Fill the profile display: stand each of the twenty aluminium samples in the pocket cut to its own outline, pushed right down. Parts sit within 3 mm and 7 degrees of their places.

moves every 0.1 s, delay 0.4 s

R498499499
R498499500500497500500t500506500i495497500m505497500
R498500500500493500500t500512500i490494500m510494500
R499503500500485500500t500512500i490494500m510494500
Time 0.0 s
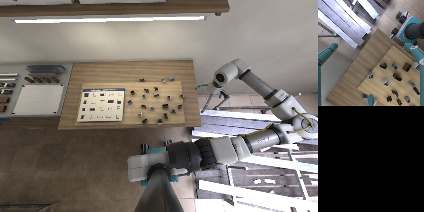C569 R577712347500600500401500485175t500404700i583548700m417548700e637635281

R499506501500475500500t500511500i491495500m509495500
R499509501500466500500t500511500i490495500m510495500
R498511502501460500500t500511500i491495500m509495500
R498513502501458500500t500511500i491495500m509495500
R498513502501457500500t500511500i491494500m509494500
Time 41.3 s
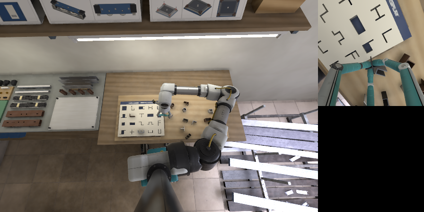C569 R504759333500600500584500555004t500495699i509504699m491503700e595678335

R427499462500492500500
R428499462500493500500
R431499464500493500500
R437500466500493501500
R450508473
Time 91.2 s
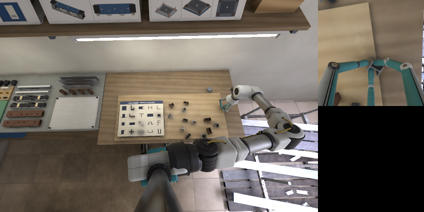C569 R632773356500600500580500440011t500488699i510506699m489506700e639656277

Rt500504498i496498498m504497498
Rt500508498i494496497m507496497
Rt500506498i496497497m506496497
Ri495496498
hold
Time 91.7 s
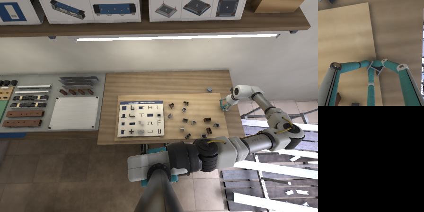C569 R632773356500600500580500440005t500490700i506504701m493504700e639656277

hold
R497489499
R494479499i494496497
R482466499500498500500
R468460499500496500500m506496498
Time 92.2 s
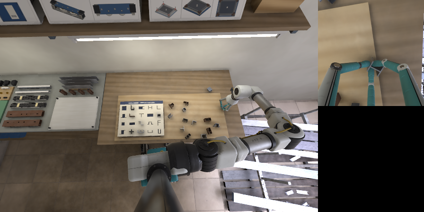C569 R632773356500600500580500440003t500492699i506504700m494504699e639657277

R448466499500494500500
R433478499500492500500
R423490499499491500500
R419496499499490500500
R417498499500490500500
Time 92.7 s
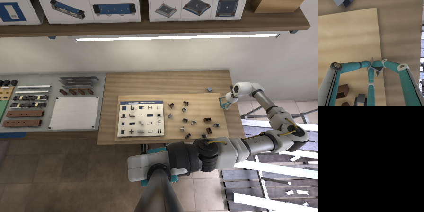C569 R625763356500600501582500442003t500492699i506504699m493504700e639654275

R417498499500490500500e490516535
R417498498500490500500
R418498499500490500500
R417499499500490500500
R417499499500490501500
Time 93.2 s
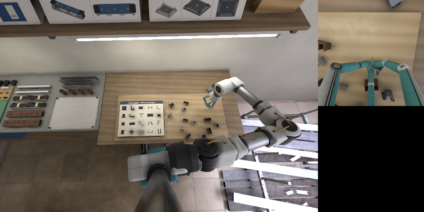C569 R593759356500600501589500454003t500492699i506504699m493504700e638658282

R417498499500490500500
R418498498500490500500
R417499498500490500500e456521552
R417499498501490500500e451519551
R417499499501490500500e445516550
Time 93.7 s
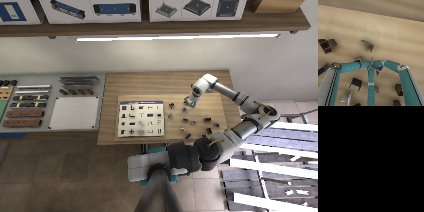C569 R557759355500600501595500468003t500492699i506504699m493504700e629667302

R418499498501490500500
R418499499500490501500
R418498498500490501500
R419499498501490501500
R422501498501490500500
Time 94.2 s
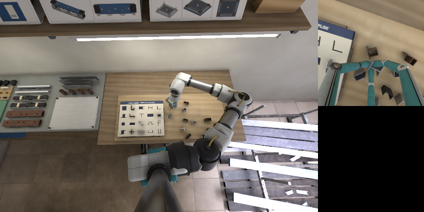C569 R522759355500600501598500483003t500492699i506504699m493504700e608676325

R433508498501492500500t500505499i494495497m506495497
R447515499501494500500
R467519499501496501500
R483518499
R494512499
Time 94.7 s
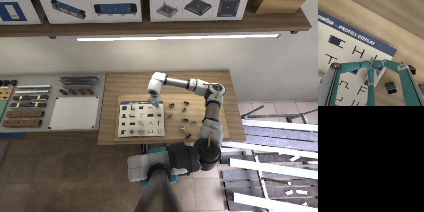C569 R488760355500600501600500497003t500492699i506504699m493504700e579682342

hold
R499501499500500500500
hold
hold
R500499498
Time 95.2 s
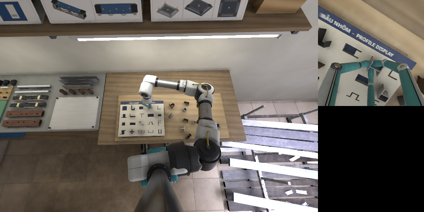C569 R478767355500600502600500502003t500491700i506503699m494504699e566687344

hold
R500500498
R499501498
R499503499
R499504499
R499504499
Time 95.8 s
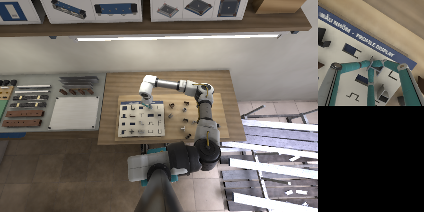C569 R478767354500600501600500502003t500491700i506503699m494504699e566687344

hold
hold
Rt500506498i495495498m505496498
hold
hold
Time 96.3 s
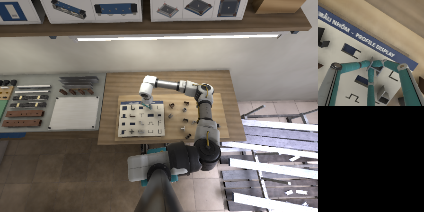C569 R478769354500600501600500502003t500491700i506503699m494504699e566688344

hold
hold
R500499499
hold
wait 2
R499503499
